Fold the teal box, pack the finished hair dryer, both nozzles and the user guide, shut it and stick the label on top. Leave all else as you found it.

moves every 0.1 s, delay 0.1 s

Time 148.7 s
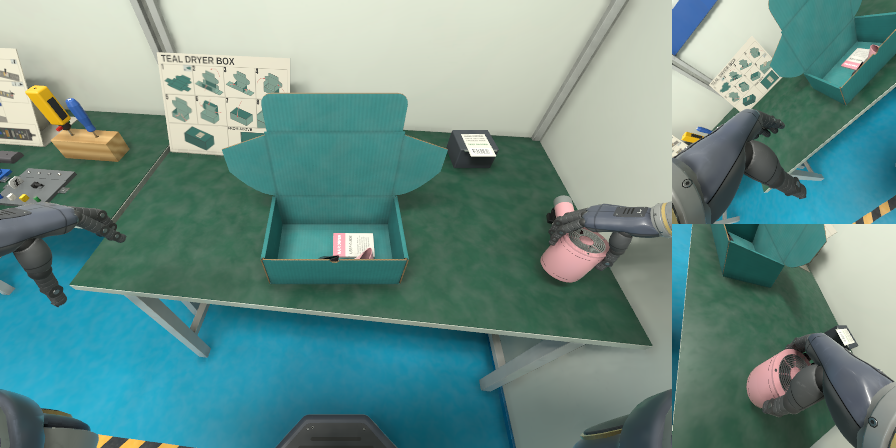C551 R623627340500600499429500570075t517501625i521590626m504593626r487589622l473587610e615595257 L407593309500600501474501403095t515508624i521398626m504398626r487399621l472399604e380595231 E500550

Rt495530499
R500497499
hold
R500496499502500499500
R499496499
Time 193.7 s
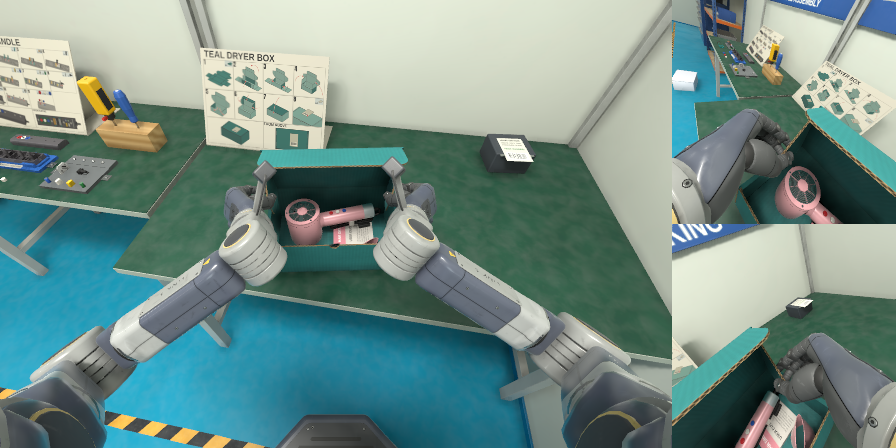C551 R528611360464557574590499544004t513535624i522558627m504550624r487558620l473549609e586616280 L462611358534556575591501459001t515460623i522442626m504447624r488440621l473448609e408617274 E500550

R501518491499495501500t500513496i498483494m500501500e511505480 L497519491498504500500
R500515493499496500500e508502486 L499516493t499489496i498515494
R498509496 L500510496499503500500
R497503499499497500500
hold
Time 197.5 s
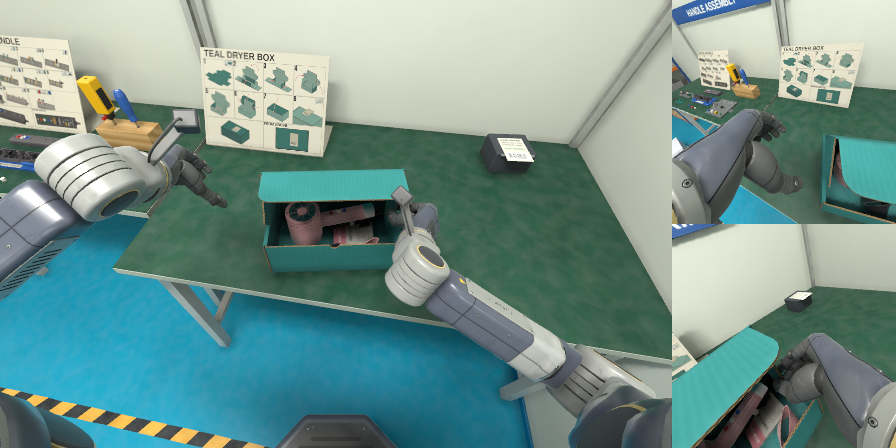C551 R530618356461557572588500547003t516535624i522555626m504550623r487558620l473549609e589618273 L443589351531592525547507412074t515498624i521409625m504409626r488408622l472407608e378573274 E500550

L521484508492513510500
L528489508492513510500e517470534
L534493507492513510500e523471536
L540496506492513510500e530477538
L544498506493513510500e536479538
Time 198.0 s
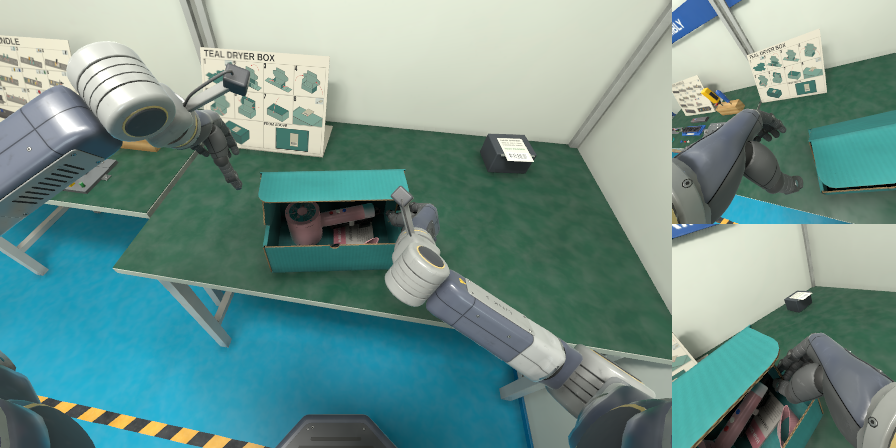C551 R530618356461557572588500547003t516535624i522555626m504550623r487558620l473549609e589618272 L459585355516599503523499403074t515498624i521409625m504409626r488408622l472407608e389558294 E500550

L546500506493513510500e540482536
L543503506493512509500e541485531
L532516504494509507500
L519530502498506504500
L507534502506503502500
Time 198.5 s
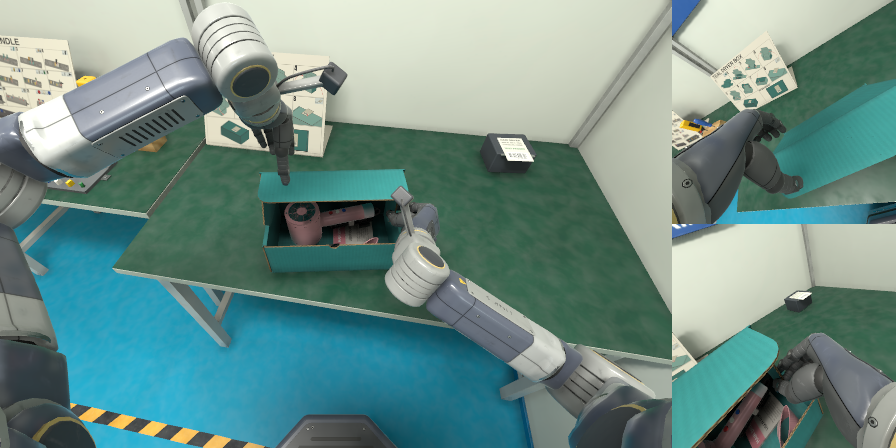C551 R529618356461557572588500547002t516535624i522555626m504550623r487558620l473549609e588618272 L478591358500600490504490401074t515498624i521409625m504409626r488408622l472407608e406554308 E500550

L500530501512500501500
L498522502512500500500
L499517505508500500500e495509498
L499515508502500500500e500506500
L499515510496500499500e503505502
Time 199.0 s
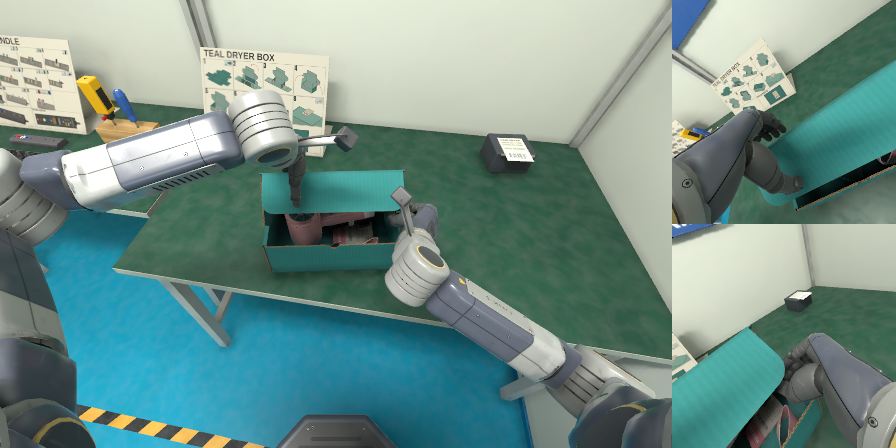C551 R529618356461557572588500547003t515535624i522555626m504550623r487558620l473549609e589618272 L479603361499600505504505400075t515498624i521409625m504409626r488408622l472407608e405560307 E500550

L498515511492500499500t500499501e505507503
L498514511491500499500e509507505
L499508507494500500500
L499503502t501494501
Li500502500m500501500r500506500l500505501
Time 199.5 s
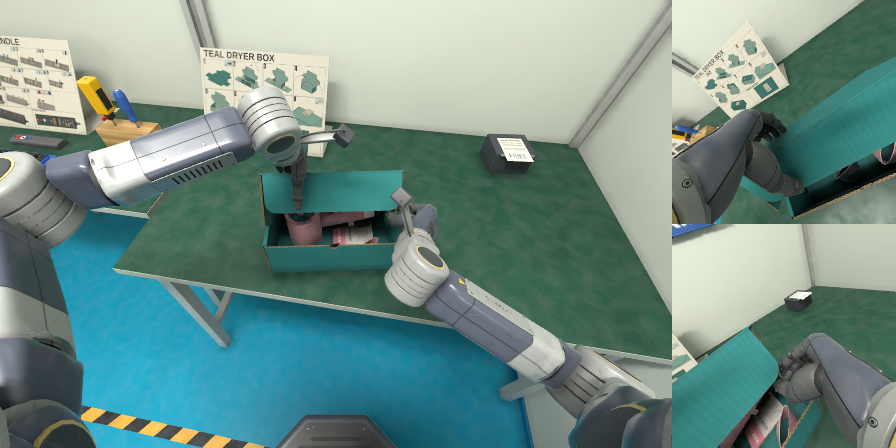C551 R529618356461557572588500547003t515535624i522555626m504550623r487558620l473549609e589618272 L479608365500600493503493400079t514502624i521408625m504409626r488408622l472407608e408562309 E500550

Lt501490501i500504500m500502500
Rt499509497i499488495 Ll500504501
Rt500503499i499496499 L501501500r500500499
R499497497t500499500i500501500m500501500r500501500l500501500 L503501500m500502500
R505491490t500498500i500502500m500503500r500503500l500502500 L505501500r500501500
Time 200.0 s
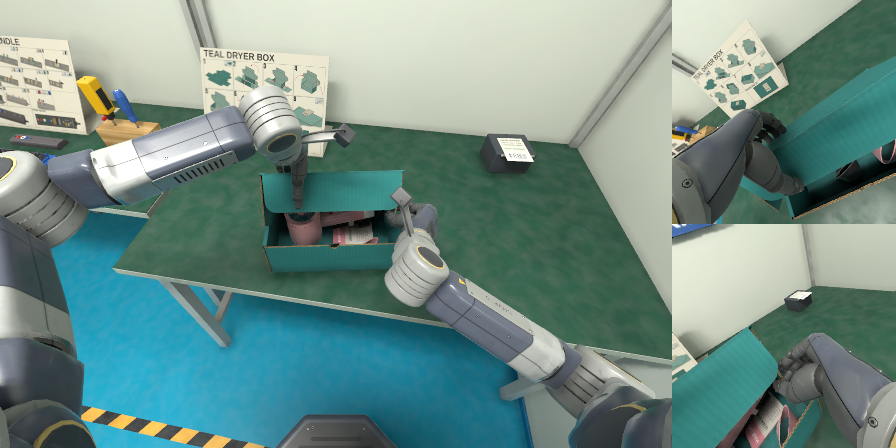C551 R530618356461557572588500548004t516534624i521557627m504550623r487558620l473550609e589618272 L479608365499600493504493400076t513501624i521410625m504409625r488413621l473412609e408562309 E500550

R515485483t500496500i500503500m500504500r500504500l500504500 L506501500
R528483482t500496500i500504500m500505501r500505500l500505500e521493479 L505501499501500499500t504491501m500501500
R538482486t500489500i500515498m500513501r500510501l499516501e528488473 L504502498t505493501
R544483489499497498500t500492500i500512498m500513501r500510501e532483467 L503502498501500500500t505495501i500501501
R546485491498495496500t500496500i500508499m500512501r500505501l500510500e534477463 L502502497502500500500t505497501m500500499
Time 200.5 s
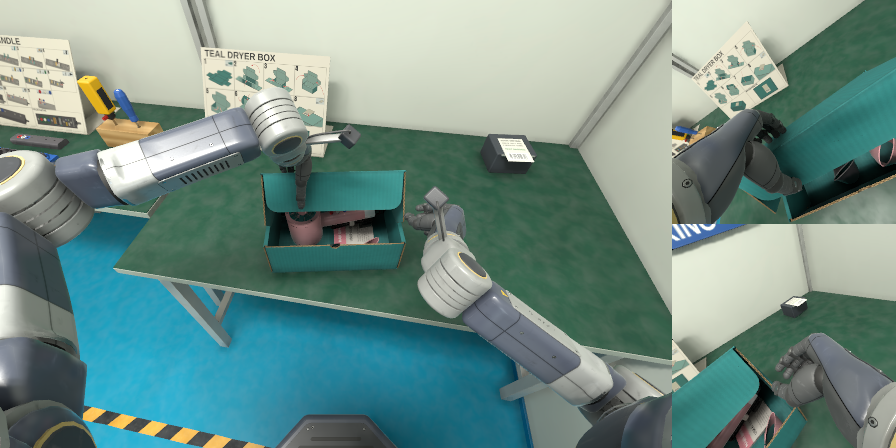C551 R543610349460557571587500549022t515526624i522566626m504560624r487566621l472561610e602613259 L481609365500600495504495400074t513499624i521410625m504410625r487413622l473412609e410563310 E500550

R538488492497491493500i499501500l501507499e533471466 L502505495505500500500t504498501i500500501
R527490491496488490500l501506499e529467472 L501509492508500500500t503495501i500502500m500501500
R519492491496486489500e525465477 L500513489512500500500t503492501i500503500
R515493492496486490500l500502500e523463479 L500516486515500500500
R515493492495486490500r500501500e520461480 L500518486516500500500t502492501
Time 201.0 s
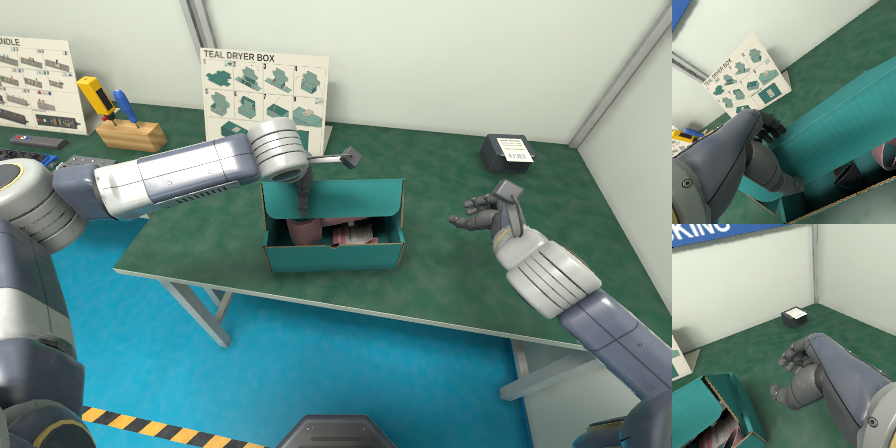C551 R559605344457569558574490566030t516524624i521570625m504569625r487569622l473572609e617595243 L481613362499599511503511401075t515500625i521410626m504410625r487413622l473412609e406566308 E500550

R515493491495486489500e517459480 L500519488516500500500i500504500
R515493491496486489500e514457479 L500520489516500500500m500502500
R515494491496487489500 L501519488514500500500
R515493492495487489500 L501515490504500499500
R514493491495486490500 L501511493494499499500t501494500
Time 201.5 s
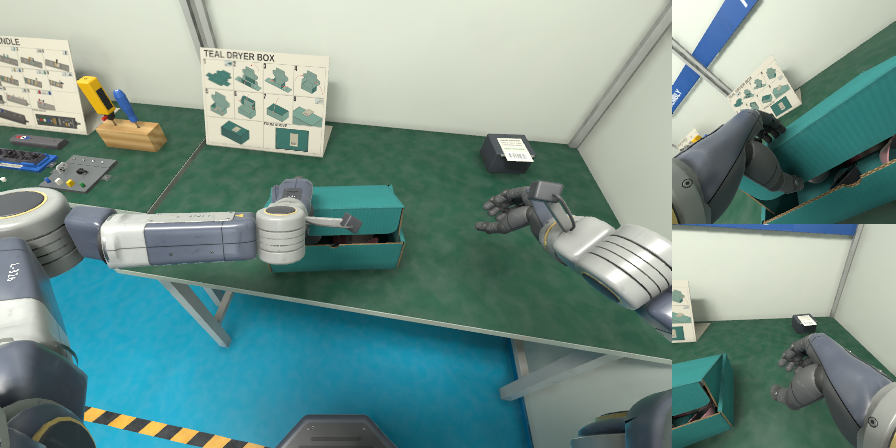C551 R568602339460582541551484584030t516524624i521570625m504569625r487570622l473572609e624571233 L481622357498593537503537407075t515499625i520409625m504409625r487412622l473412609e405574305 E500550

R514494491495486490500 L500507495487499500500e501495502
R514494491496486489500 L501506494484500500500t499494500e502492503
R514493491496486489500 L505505489486500499500m500505500e503497503
R514493491496486490500 L509504481489500499500t500493500m500504500e507501504
R513493491495486490500 L507505477491500499500t500493500m501504500r500496500l500498499e506501503
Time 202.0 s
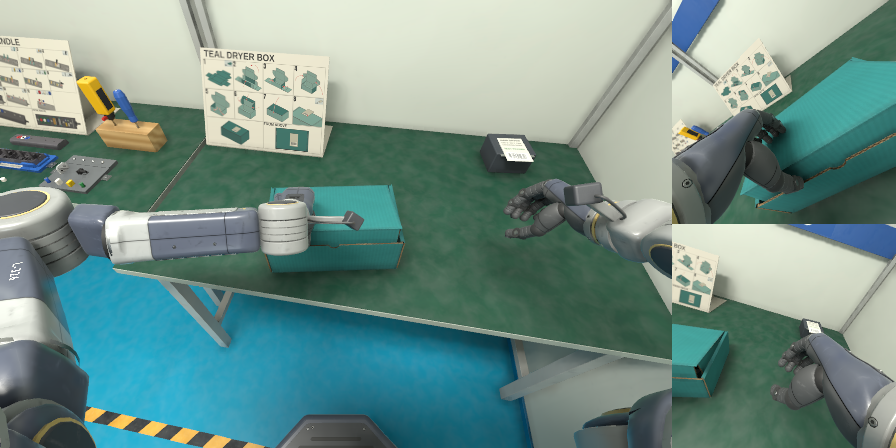C551 R577599334469592523524484596030t516524624i521570625m504569625r487570622l473572609e622549226 L483625353499598517504517402070t515495625i520411626m504408625r487414622l473412609e407573307 E500550

R514494490495486489500 L503507478493500500500t500504500i501497500m501500501r500494500l500495499
R513494490496485489500 L500508484495500500500i501496500r500495500
R508496493497490492500 L499506492l500497499
L499503498i500499500m500502500
hold
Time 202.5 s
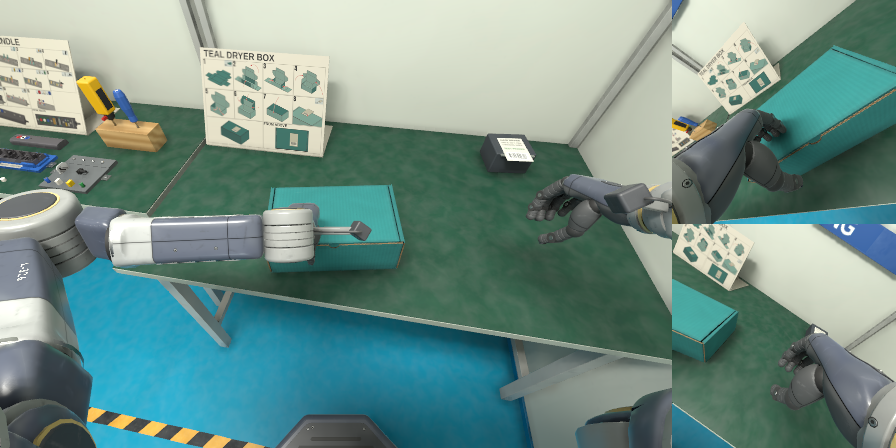C551 R584596329482598511500489599030t516524624i521570625m504569625r487570622l473572609e621547224 L484628345499600509504509400075t515497625i521408626m505407626r487408622l473407608e407574307 E500550

Lm499503500
R500499499 L499500499500500500500
R501498497500498498500 L499501499
R503497496499495496500 L499502498m500503500
R508496494497491493500 L498503498
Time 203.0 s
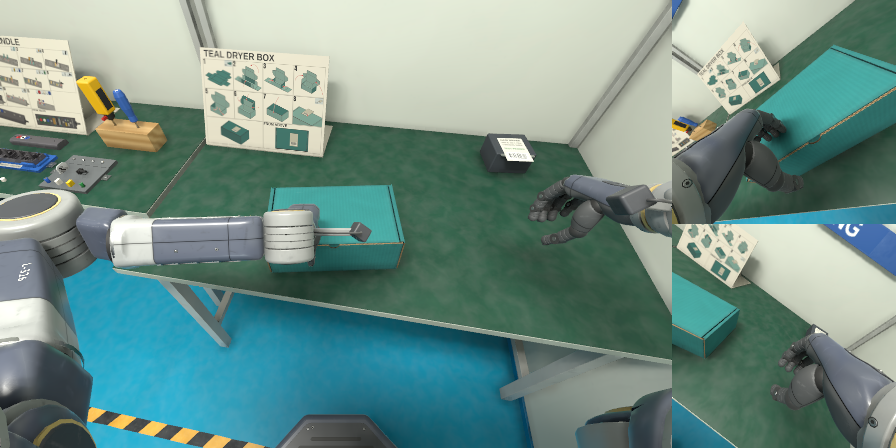C551 R585596328485599508494491599030t516524624i521570625m504569625r487570622l473572609e621547224 L484629344499600509503509400074t515498625i521408626m504408625r487408622l473407607e407574307 E500550

R512495492496487490500 L498503499
R513494490495486489500 Lm500503500
R512494491496487490500
R506496494498492494500
hold
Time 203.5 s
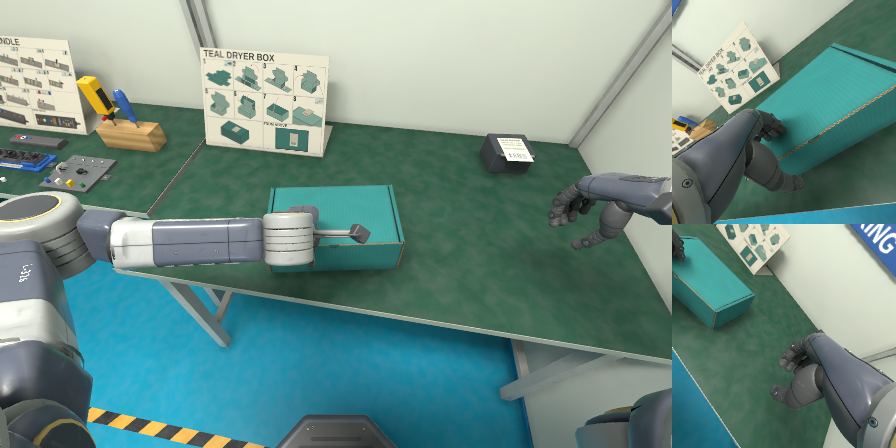C551 R591594325500600501474499596030t516524624i521570625m504569625r487570622l473572609e622547225 L484630345499600509503509400074t515498625i521408626m504409625r487408622l473407607e407575307 E500550

R499499499 Lm500502500
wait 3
R500499499
R500499498 Lm500501500
Re499496501
hold
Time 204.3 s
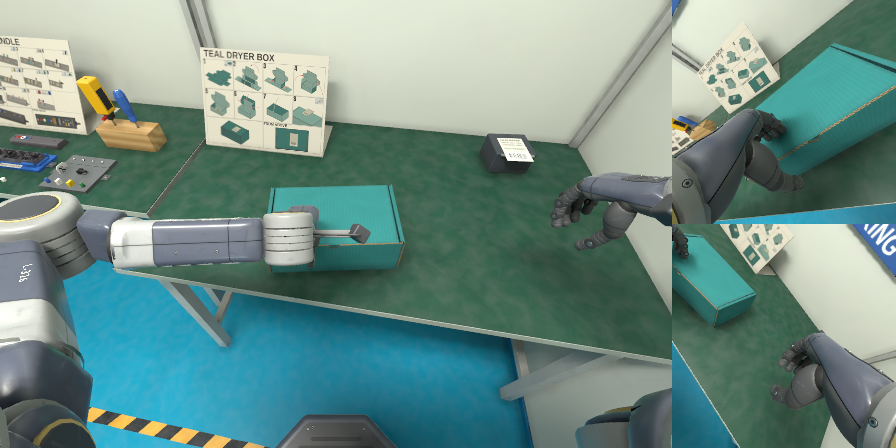C551 R592594324500600500473500596030t516524624i521570625m504569625r487570622l473572609e621546224 L484630344499600509504509400074t515498625i521408626m504409625r487408622l473407607e407575307 E500550

hold
Lm499501500
L500493499500500499500
L500481499502500499500
L499472499503500500500m500499500
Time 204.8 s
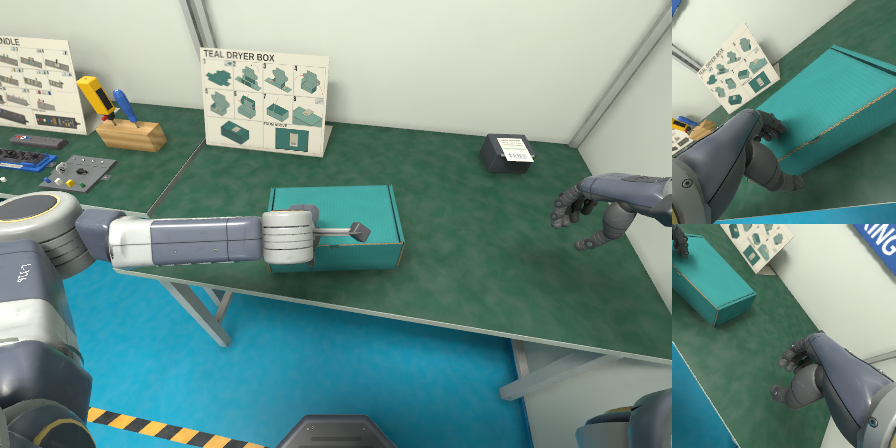C551 R592594324500600500474499596030t516524624i521570625m504569625r487570622l473572609e621546224 L484626344500599510504510401073t515498625i521408626m503410625r487408622l473407607e406574307 E500550

L499469498504500500500e500483503
L499476498m501499500
L499489499
hold
hold
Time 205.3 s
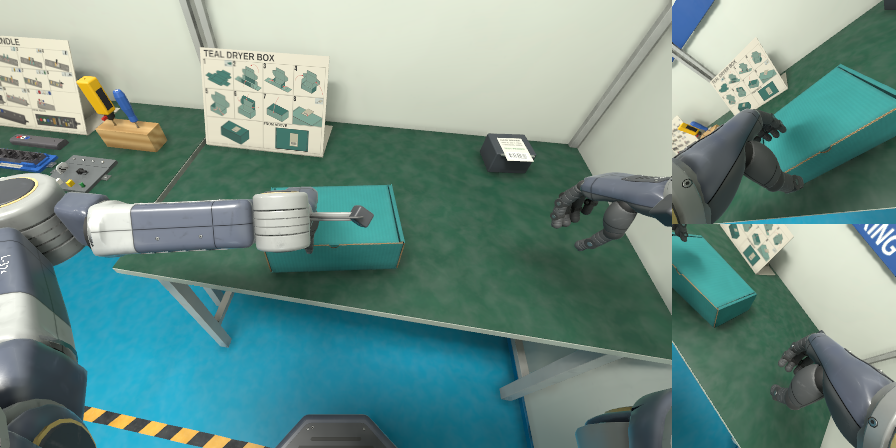C551 R592594324500600501474499596030t516524624i521570625m504569625r487570622l473572609e621546224 L484616344500599514504514401074t515498625i521408626m504409625r487408622l473407607e406569307 E500550

hold
hold
L498499499
R499499499
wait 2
Re501504503
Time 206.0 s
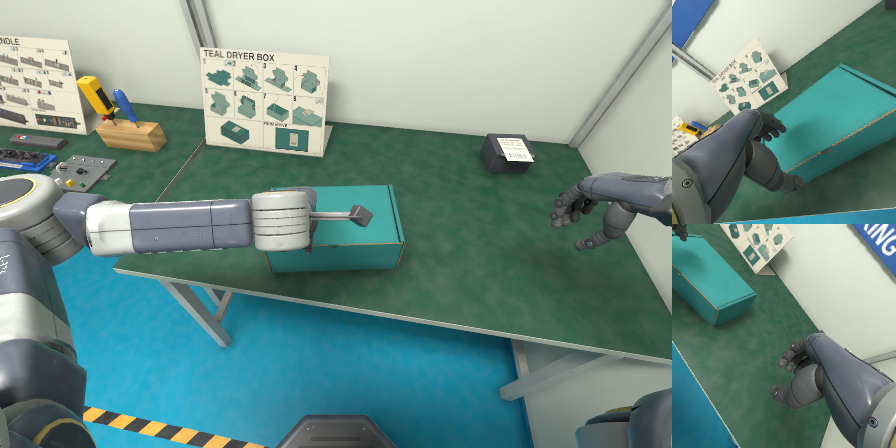C551 R592594324500600501474499596030t516524624i521570625m504569625r487570622l473572609e621546224 L484616344500599514504514401074t515498625i521408626m504409625r487408622l473407607e406569307 E500550

Re503514504
Re504521505
Re503516505
hold
hold
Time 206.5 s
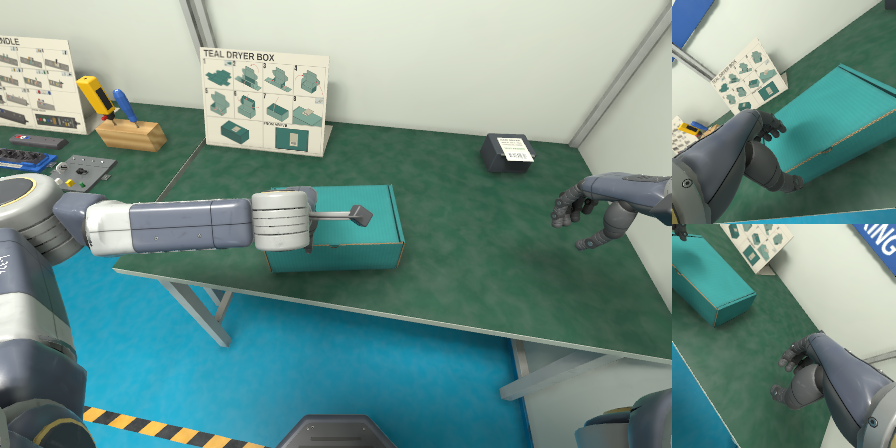C551 R592594324500600501474499596030t516524624i521570625m504569625r487570622l473572609e623553225 L484616344500599514503514401074t515498625i521408626m504409625r487408622l473407607e406569307 E500550

hold
hold
hold
B504498497
B513494490
B525488480
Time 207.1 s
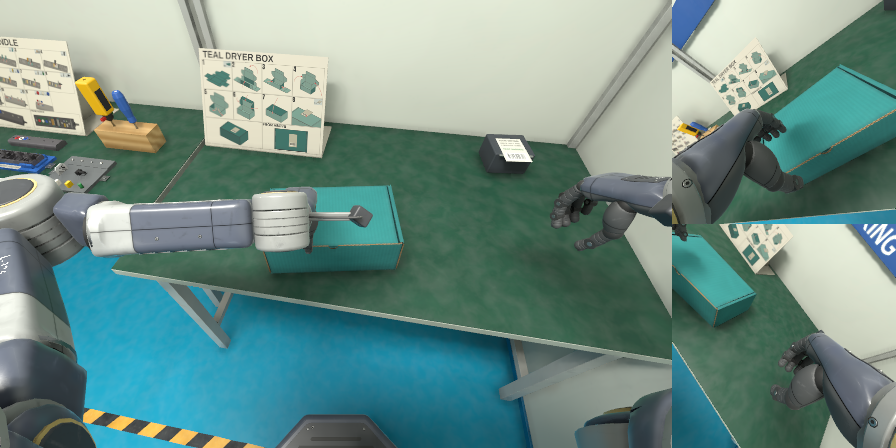C551 R592593325500600501474499596030t516524624i521570625m504569625r487570622l473572609e624553227 L484616345500599514504514401074t515498625i521408626m504409625r487408622l473407607e407569309 E500550

R502502503499500500500 L502501502500500501500 B537482471
L503502503 B545478465
B549476462
B549476461
L499498497 B546477463
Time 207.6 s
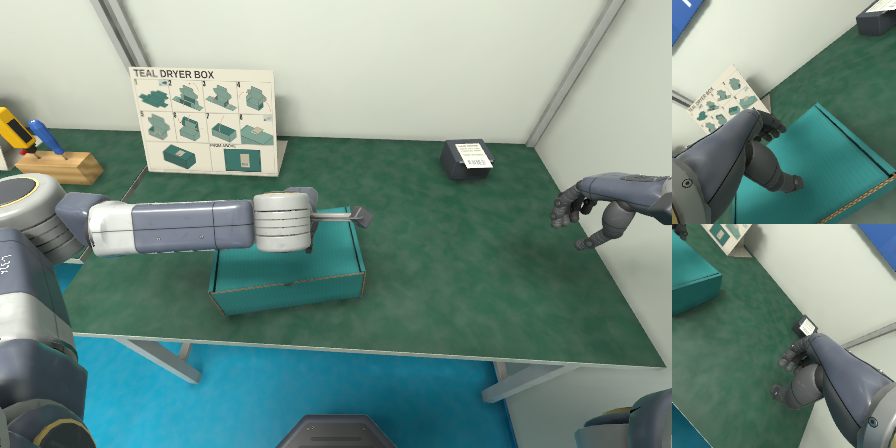C551 R592594324500600500474500596030t516524624i521570625m504569625r487570622l473572609e621553224 L484617344499599514503514401074t515498625i521408626m504409625r487408622l473407607e404569303 E500550

B539481468
B530485476
B519491485
hold
hold
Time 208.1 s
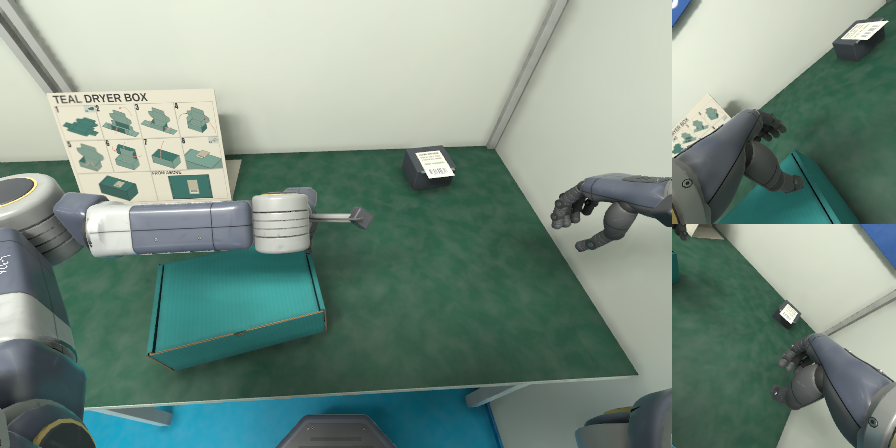C551 R591594323500600500473500596030t516524624i521570625m504569625r487570622l473572609e622553224 L483617343499599514503514401074t515498625i521408626m504409625r487408622l473407607e405568306 E500550

hold
hold
hold
hold
hold
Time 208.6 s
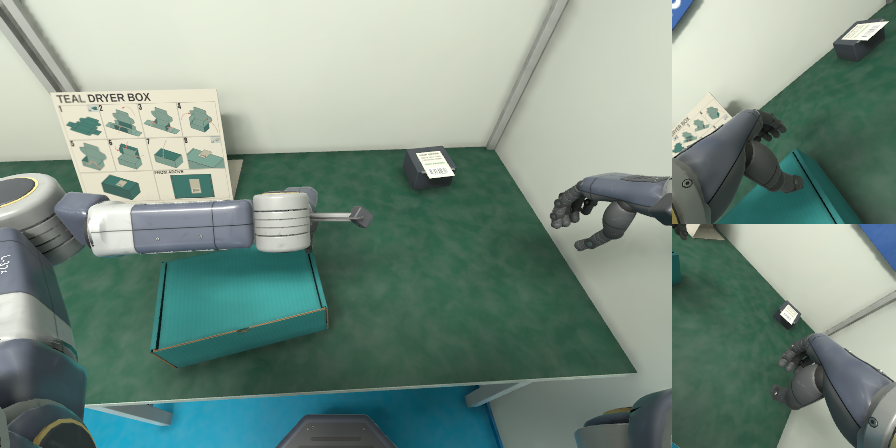C551 R592594324500600500473500596030t516524624i521570625m504569625r487570622l473572609e623553226 L484617344499599514503514401074t515498625i521408626m504409625r487408622l473407607e406568307 E500550

hold
R498499500501500500500t499501500i500499500r500499500l500499500
R495505515507501503500t500504500i500498500
R492511531513501507500t500501500i500499500m500499500
R491514537515501509500e503532515
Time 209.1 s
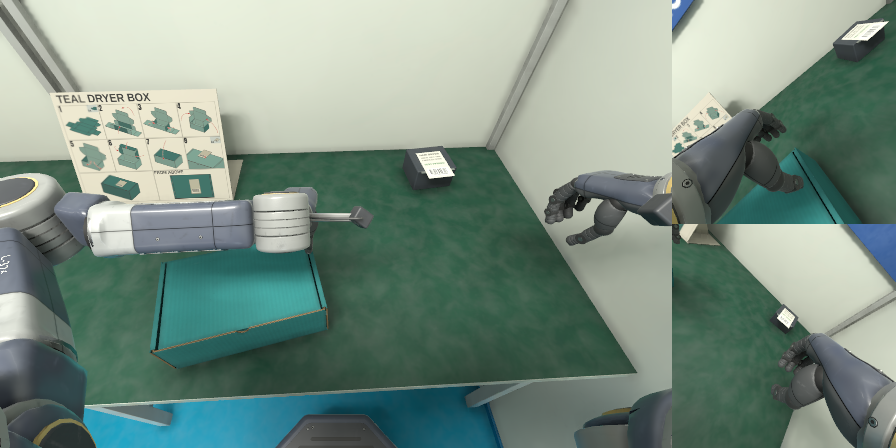C551 R589597334493599513475486596027t515527624i521568625m504569625r487569622l473571609e624559229 L484616344499599514503514401074t515498625i521408626m504409625r487408622l473407607e406569308 E500550

R491514537515502508500e501532516
R490513536516502508500e499534516
R489513535516502509500
R490514536516502508500
R490514537516502508500
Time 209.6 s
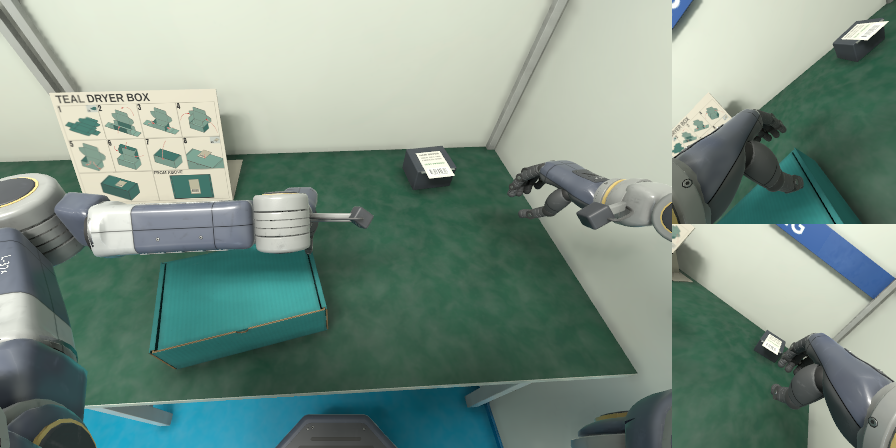C551 R584604354480590538482459589028t515526624i521568625m504568625r487569622l473571609e623579237 L484616344499599514503514401074t515498625i521408626m504409625r487408622l473407607e406568307 E500550

R490515537516502508500e488539520
R491515537516502508500
R490514537516502508500
R490513537516502508500
R490514537516502508500
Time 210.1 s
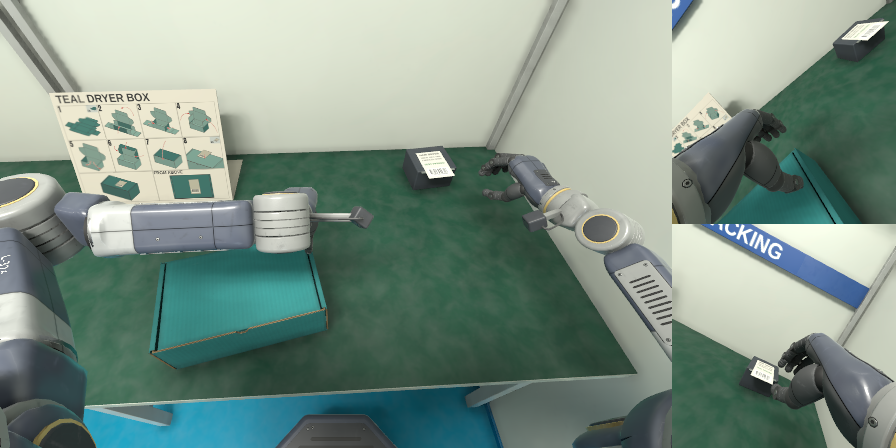C551 R578612378467569565495430571028t515526624i521568625m504568625r487569622l473571609e611604249 L484617344499599514503514401074t515498625i521408626m504409625r487408622l473407607e406568307 E500550

R490516537515502508500
R490521536514502508500
R491527533513502506500
R493534525510502504500
R495536518506501502500
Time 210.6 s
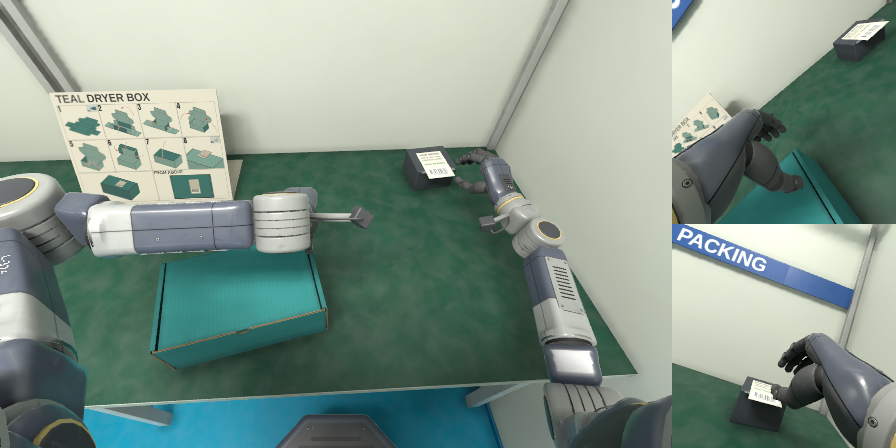C551 R573627396461548578507417555028t515526624i521568625m504568625r487569622l473571609e581625266 L484617344499599514503514401074t515498625i521408626m504409625r487408622l473407607e406568307 E500550

R498537513503501501500e485499521
R499535510e492496519
R499521505
R499505501
hold
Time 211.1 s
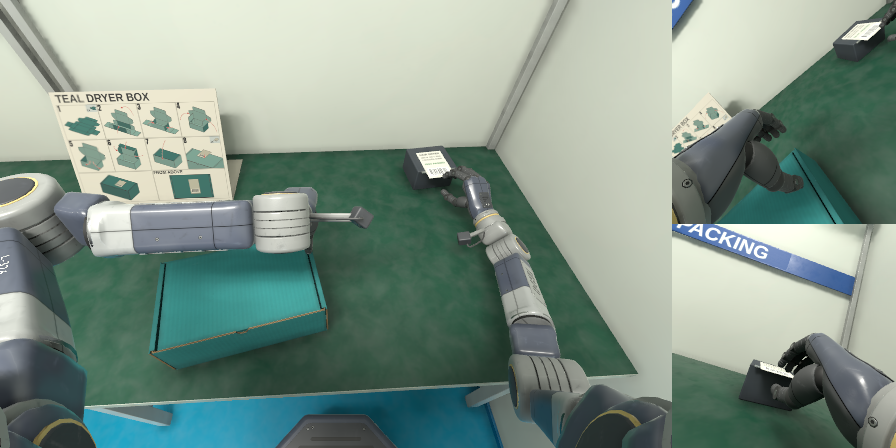C551 R573639400461547579507416553028t515526624i521568625m504568625r487569622l473571609e576624273 L484616344499599514503514401074t515498625i521408626m504409625r487408622l473407607e406568307 E500550

hold
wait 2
R500499499
R501499499
hold
hold
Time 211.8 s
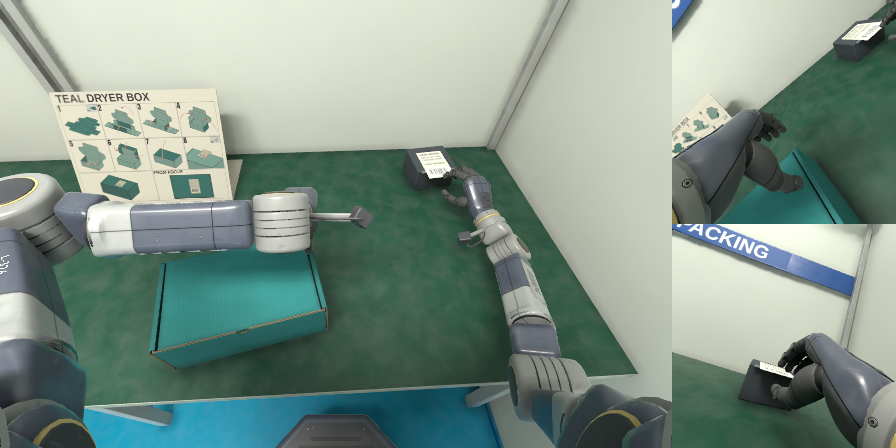C551 R573639400461547579507416553028t515526624i521568625m504568625r487569622l473571609e576624273 L484616344499599514503514401074t515498625i521408626m504409625r487408622l473407607e406568307 E500550

hold
R498499508
R497499515e495491521
R497498516e494490522
R497499514e495491520
R498499513e495491519
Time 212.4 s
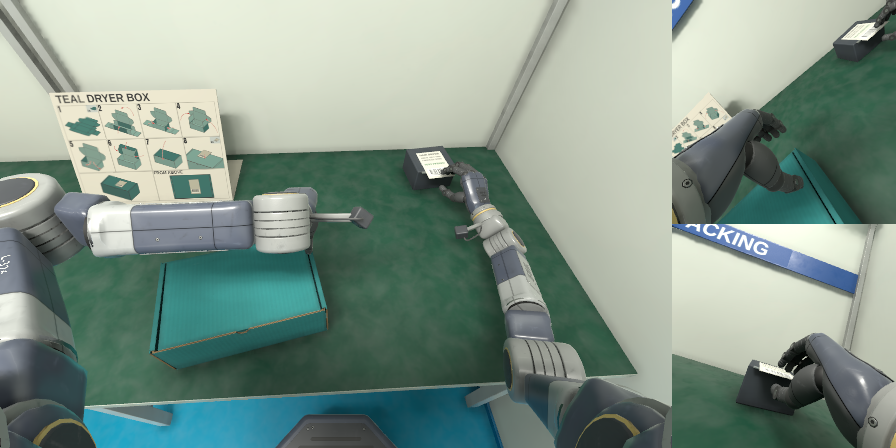C551 R572639407461547579507416553028t515526624i521568625m504568625r487569622l473571609e574620281 L484617344499599514503514401074t515498625i521408626m504409625r487408622l473407607e406568307 E500550

R498499511e496490517
R498499506e498493511
Re499497504
hold
hold
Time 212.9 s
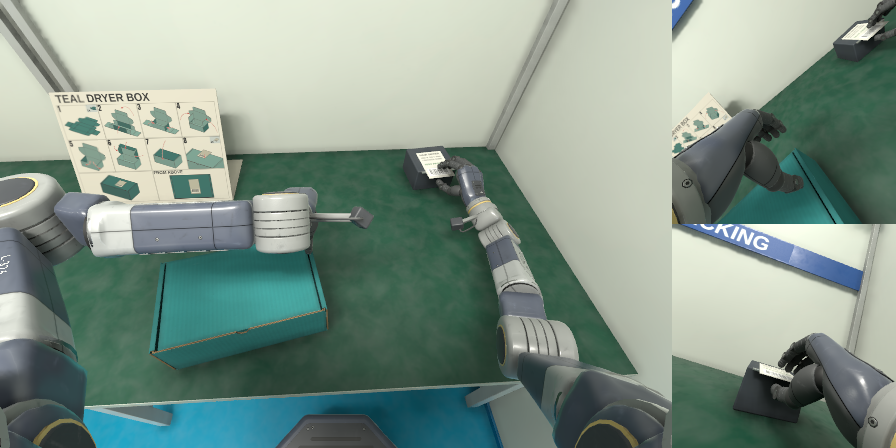C551 R571639411461547579507416553028t515526624i521568625m504568625r487569622l473571609e573618286 L484616344499599514503514401074t515498625i521408626m504409625r487408622l473407607e406568307 E500550

hold
hold
R499498498
hold
R500499498
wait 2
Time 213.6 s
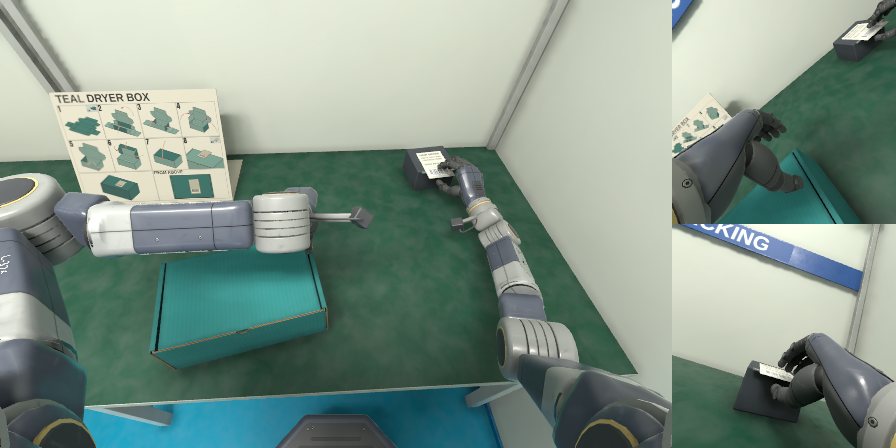C551 R572639410461547579507416553028t515526624i521568625m504568625r487569622l473571609e573618285 L484617344499599514503514401074t515498625i521408626m504409625r487408622l473407607e406568307 E500550

Rt500504500i500496500m500496500r500496500l500496500
Rt500505500i500495500r500495500l500495500
Ri500495500m500495500r500495500l500495500
Rt500504500i500495500m500495500r500495500l500495500
Rt500504500i500495500m500495500r500495500l500495500
Rt500504500i500495500m500495500r500495500l500495500
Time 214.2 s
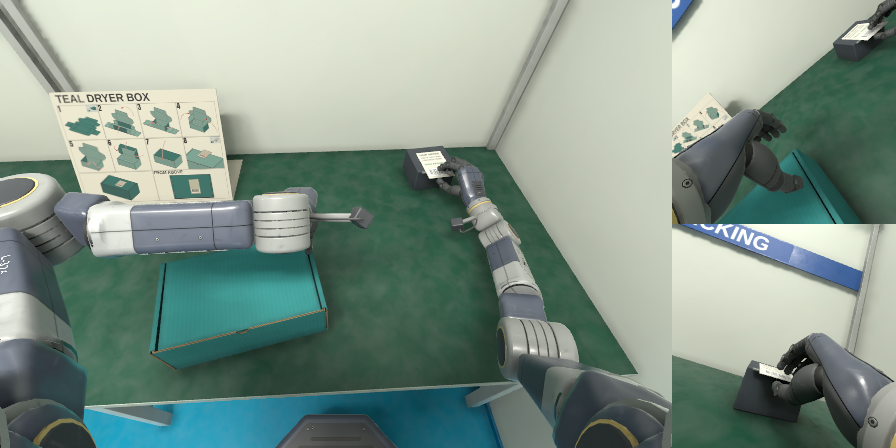C551 R571639410461547579507416553016t515531624i521562626m504562625r487563622l472564609e573618285 L484617344499599514503514401074t515498625i521408626m504409625r487408622l473407607e406568307 E500550

Rt500504500i500494500m500495500r500495500l500495500
Rt500504500i500494500m500495500r500495500l500495500
Rt499505500i500494500m500495500r500499500l500495500
Rt499500500i500494500m500495500l500495500
Rt500504498i500498499m500499499r500498499l500495500
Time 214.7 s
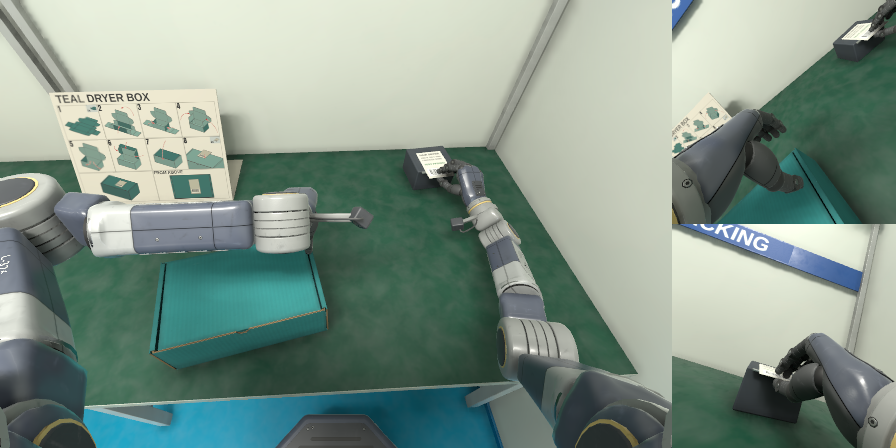C551 R572639410461547580507416553004t515535625i521553626m504556626r487558622l472556609e573618285 L484616344499599514503514401074t515498625i521408626m504409625r487408622l473407607e406568307 E500550

Rt501510496i500497497m500498498
Rt502516494i500495496m500497497r500498499
Ri500496497
R500500498t501513496m500495498r501497499l501499500
R501497495t501511497m500494498
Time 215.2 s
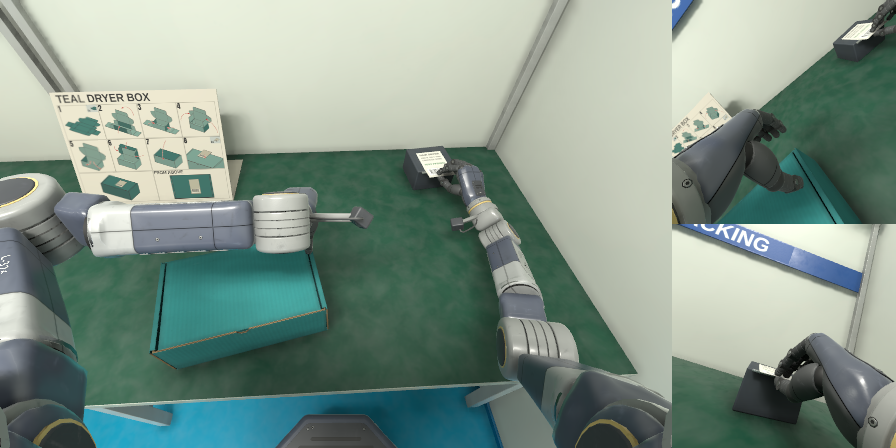C551 R572638410461546580507415553000t515539623i521551624m504557625r487559622l471553609e573618285 L484617344499599514503514401074t515498625i521408626m504409625r487408622l473407607e406568307 E500550

R501493490i499495498l502498499
R502486484i499494498
R502480482i499492497r500497499
R502475483t500505498i500494498m500499499r499500500l502500500
R502472484l500501501
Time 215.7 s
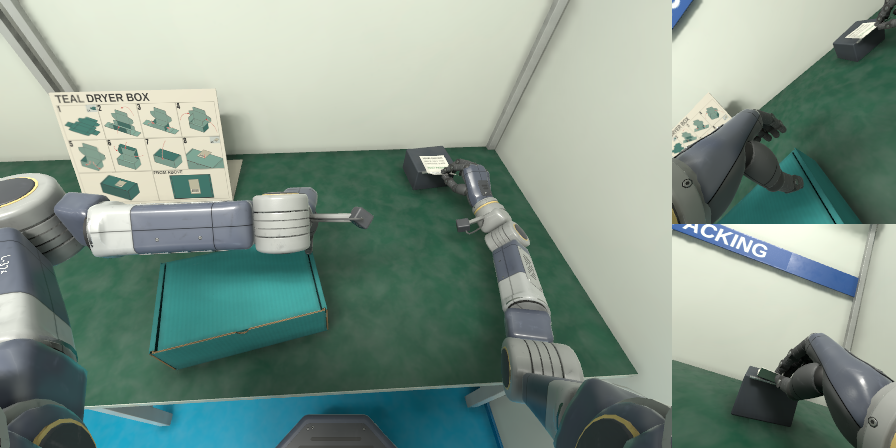C551 R573630403461547579507416553000t515541623i520552625m504553625r488555621l473551609e575624275 L484616344499599514503514401074t515498625i521408626m504409625r487408622l473407607e406568307 E500550

R502469484
R502465484i500495498
R502460486e517497489
R501459489e520494493
R500474494
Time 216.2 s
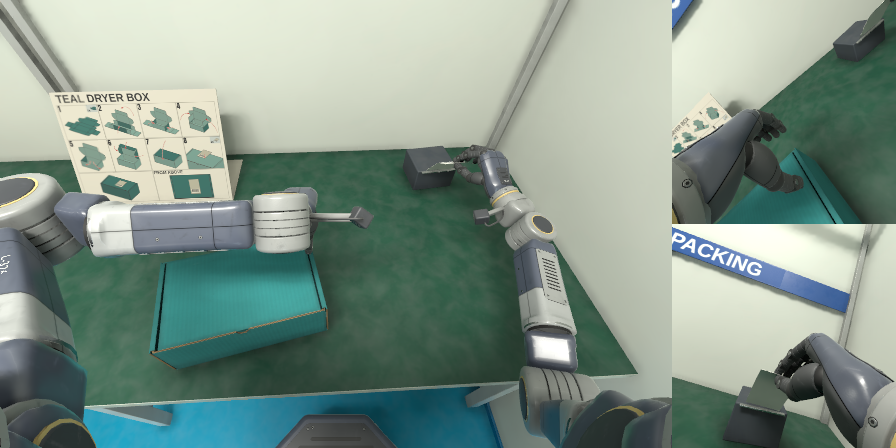C551 R574613396462547579507416553000t515540623i521551625m504554624r487556621l473552609e582624267 L484617344499599514503514401074t515498625i521408626m504409625r487408622l473407607e406569307 E500550

R500491498
R500498499501499500500
hold
hold
hold
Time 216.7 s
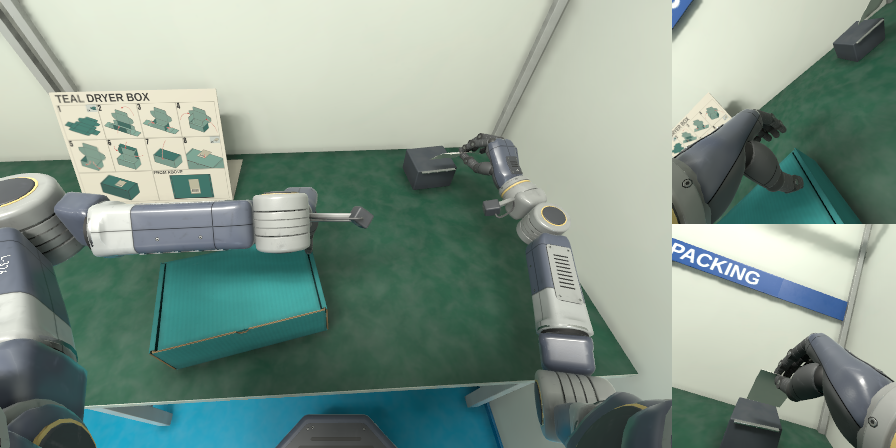C551 R574609396461547579507415553000t515540623i521551625m504554624r487556621l473552609e583623267 L484616344499599514503514401074t515498625i521408626m504409625r487408622l473407607e406568307 E500550

B496505502
B488514506
B480524510
B473533513
B467540516
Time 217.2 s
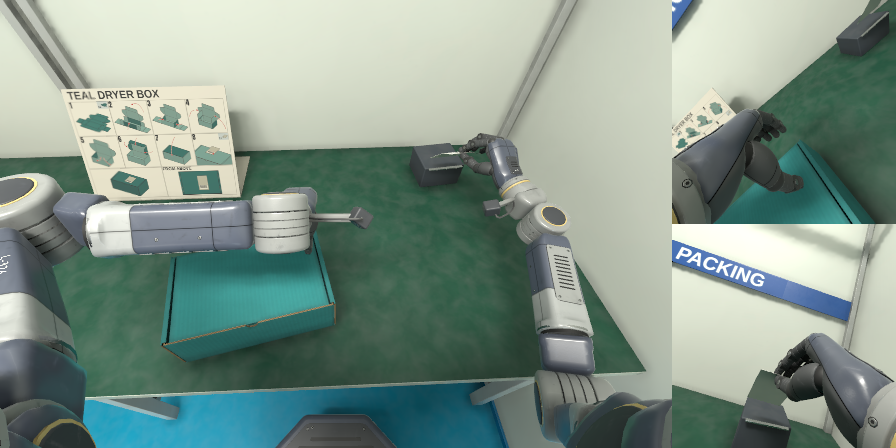C551 R573609395461546579507415553000t515540623i521551625m504554624r487556621l473552609e579623265 L483616343499599514503514401074t515498625i521408626m504409625r487408622l473407607e402568304 E500550

B463544518
B460546519
B460547520
B461546519
B464542518
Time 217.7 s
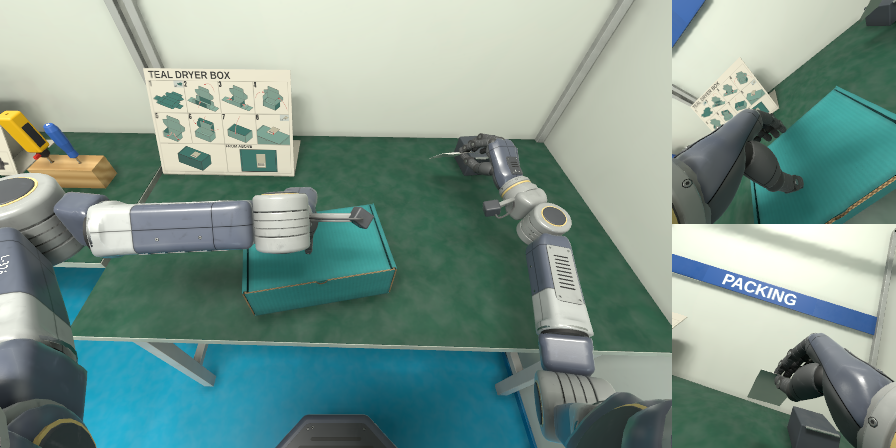C551 R574609396461546579507415553000t515540623i521551625m504554624r487556621l473552609e583624267 L484616344500599514503514401074t515498625i521408626m504409625r487408622l473407607e406568307 E500550

R500500500 B469536516
B476529513
B483521508
B490512504
hold
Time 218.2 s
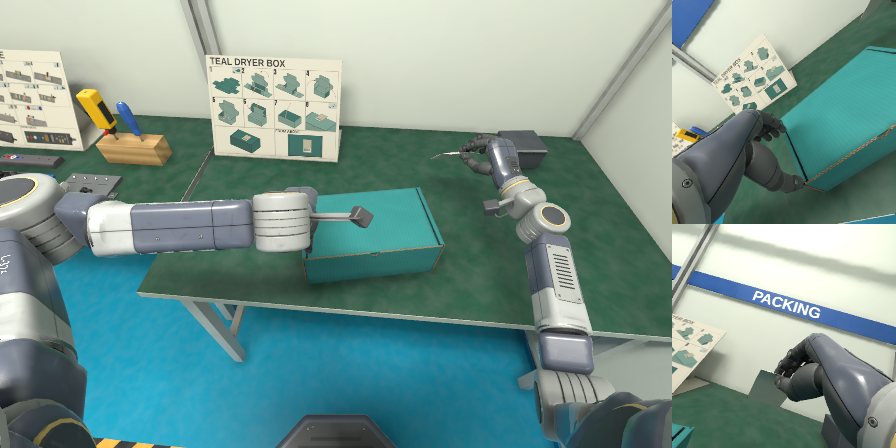C551 R574608396461547580507415553000t515540623i521551625m504554624r487556621l473552609e583623268 L484616345500599514503514401074t515498625i521408626m504409625r487408622l473407607e407569308 E500550

hold
hold
hold
hold
hold
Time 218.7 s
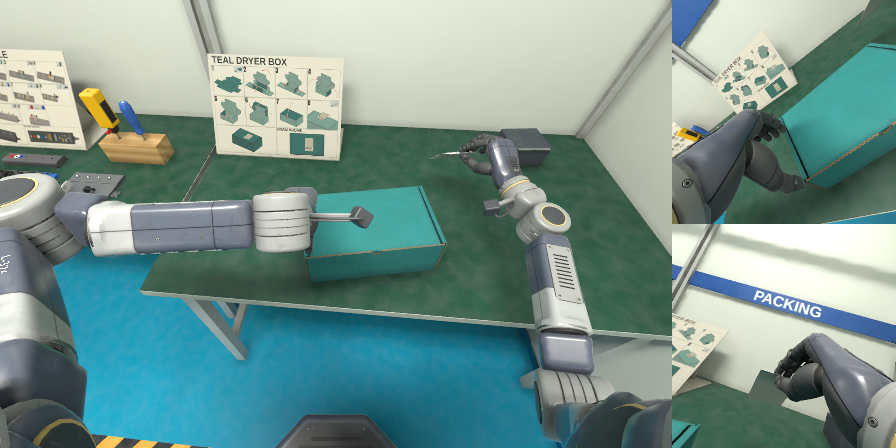C551 R574609396461546579507415553000t515540623i521551625m504554624r487556621l473552609e582623267 L484616344499599514503514401074t515498625i521408626m504409625r487408622l473407607e406568307 E500550

Lt514493501i500493498m500497501
Lt541471496i502479494m500486500r499491499l499498499
Lt555445480i504462483m500465496r498480497l496491496
Lt542426462i505460477m500447481r496460486l491479487
Lt502424453m500458481r496458479l489475481
